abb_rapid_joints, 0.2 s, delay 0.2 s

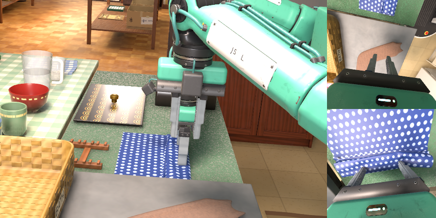R joints 111 6 -116 103 107 -63 88, 477 61 745, -1 0 -100, 0 -100 0, 100. L joints 99 65 -78 114 102 -106 -38, 493 338 913, 0 -1 -100, -100 0 0, 28. Torso joints 420. Base. Camera 550 1092 1229, -2 -94 -35, -100 -1 8
T_ROB_R: MoveAbsJ [110.8,6.0,-115.9,103.2,107.0,-63.3,88.4], vmax, fine, tool0;
T_ROB_R: g_MoveTo 99.6;
T_ROB_L: MoveAbsJ [98.8,64.7,-77.8,114.4,102.0,-106.2,-38.1], vmax, fine, tool0;
T_ROB_L: g_MoveTo 27.6;
Set_torso [420.3];
Set_base [0.0,0.0,0.0];

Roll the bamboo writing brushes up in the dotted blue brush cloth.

T_ROB_R: MoveAbsJ [109.7,6.2,-116.1,97.2,108.4,-64.7,82.4], vmax, fine, tool0;
T_ROB_R: g_MoveTo 99.8;
T_ROB_L: MoveAbsJ [98.8,64.7,-77.8,114.3,102.1,-106.3,-38.1], vmax, fine, tool0;
Set_base [0.0,-0.1,0.0];
